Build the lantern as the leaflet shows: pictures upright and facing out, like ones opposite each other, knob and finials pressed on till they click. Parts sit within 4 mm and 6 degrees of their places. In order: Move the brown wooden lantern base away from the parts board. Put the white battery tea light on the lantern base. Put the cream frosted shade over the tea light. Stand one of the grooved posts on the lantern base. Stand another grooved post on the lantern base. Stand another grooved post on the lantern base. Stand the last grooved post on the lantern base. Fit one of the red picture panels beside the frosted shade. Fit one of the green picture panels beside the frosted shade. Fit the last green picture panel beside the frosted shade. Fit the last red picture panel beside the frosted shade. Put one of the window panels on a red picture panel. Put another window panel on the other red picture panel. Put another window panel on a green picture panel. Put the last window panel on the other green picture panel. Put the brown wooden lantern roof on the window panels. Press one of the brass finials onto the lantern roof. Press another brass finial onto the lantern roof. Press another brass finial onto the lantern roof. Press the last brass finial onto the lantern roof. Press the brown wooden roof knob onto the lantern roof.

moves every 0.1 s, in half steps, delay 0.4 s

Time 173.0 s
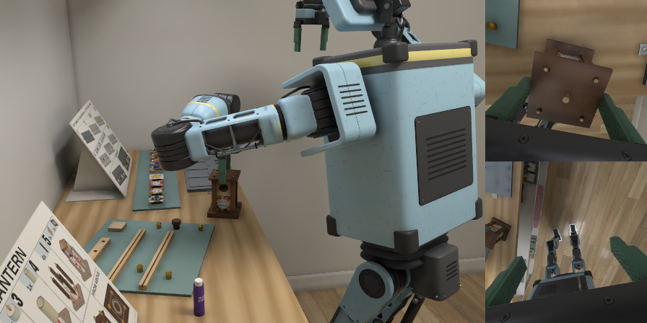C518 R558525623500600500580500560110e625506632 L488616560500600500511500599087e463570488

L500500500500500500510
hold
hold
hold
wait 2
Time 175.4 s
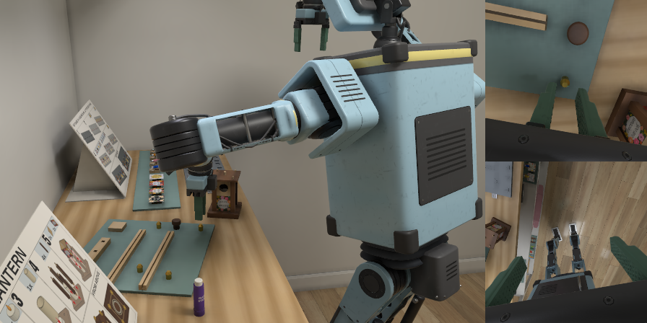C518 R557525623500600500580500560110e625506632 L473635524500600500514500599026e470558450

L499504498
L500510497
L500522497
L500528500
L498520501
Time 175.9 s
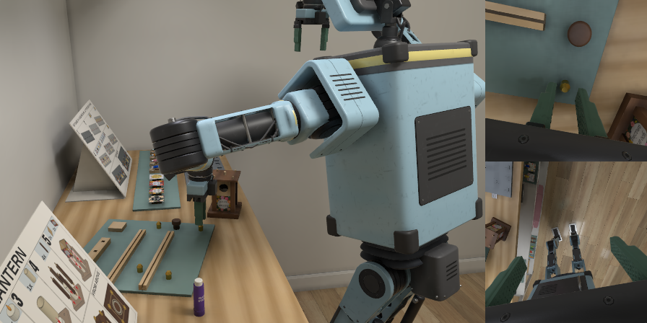C518 R558525623500600500580500560110e625506632 L473637524500600500514500599026e470560450

L498510501
L500504500
hold
hold
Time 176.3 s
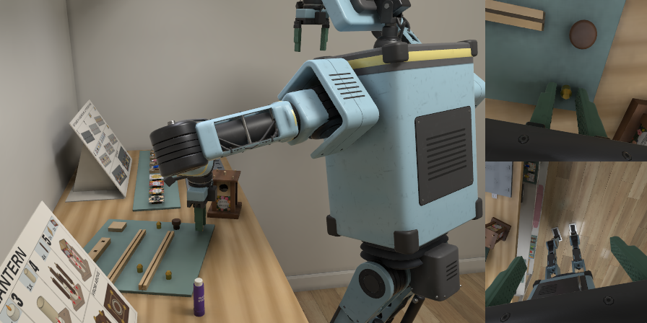C518 R558525623500600500580500560110e625506632 L473642524500600500514500599026e470561451

L500500500500500500474
hold
hold
hold
hold
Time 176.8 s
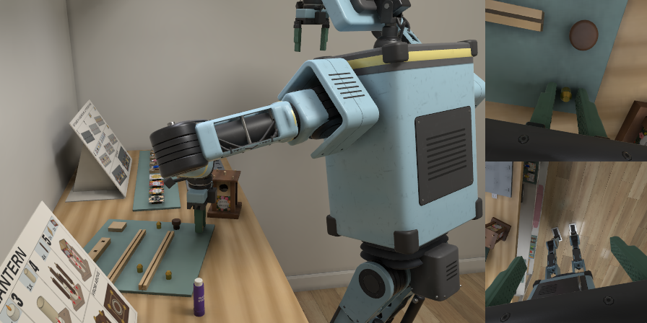C518 R558525623500600500580500560110e625506632 L473643524500600500514500599026e470561451

hold
L500482500
L501462502
L503440505
L509424513
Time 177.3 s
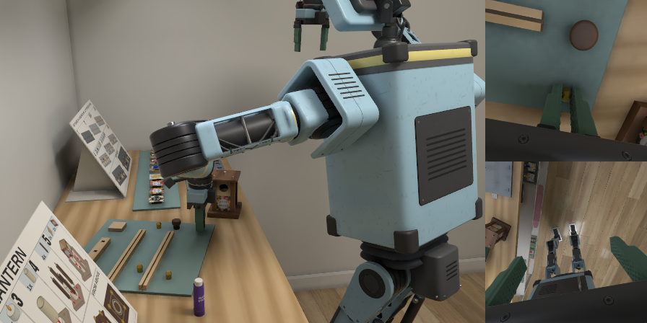C518 R558525623500600500580500560110e625506632 L473643524500600500514500599012e470561451

L518418529
L525420543499502498500e484504536
L533428558e476512560
L538436569
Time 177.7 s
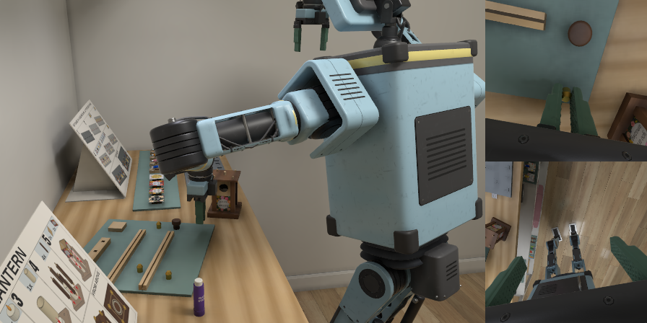C518 R558525623500600500580500560110e625506632 L473635525500600500514500599012e470559450

L543448575
L543456580500502500500
L544460581
L546462580
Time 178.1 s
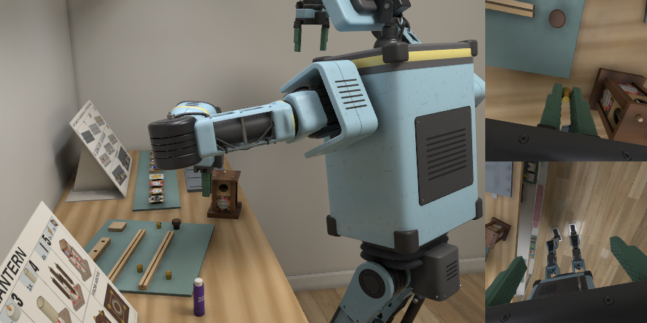C518 R558525623500600500580500560110e625506632 L478618533500600500515500599012e467559457

L546470580501502502500e497504607
L542482573e500486595
L527506549e503492557
L510526522e505506521
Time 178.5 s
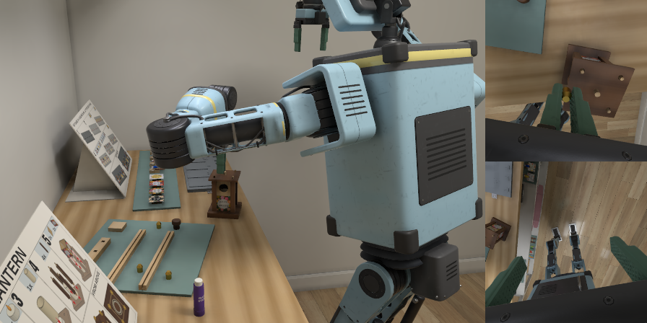C518 R557525623500600500580500560110e625506632 L489606553500600500516500599012e462566485

L503524505
L500510500
L500500500500500500500
hold
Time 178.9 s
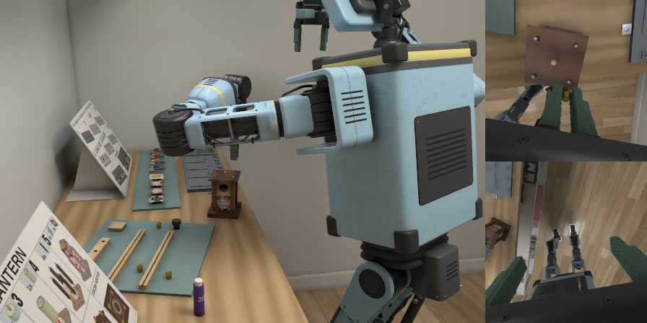C518 R558525623500600500580500560110e625506632 L496604566499600500516500599012e462564498

L500502500
L497510500
L497518500
L500518500
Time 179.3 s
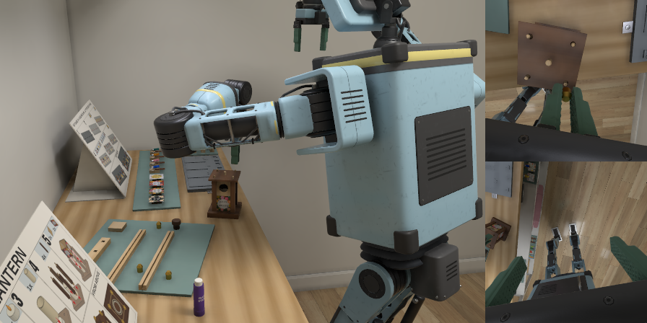C518 R558525623500600500580500560110e625506632 L496607566500600500516500599012e462566498

L500516500
L500512500
L500510500
L500510500
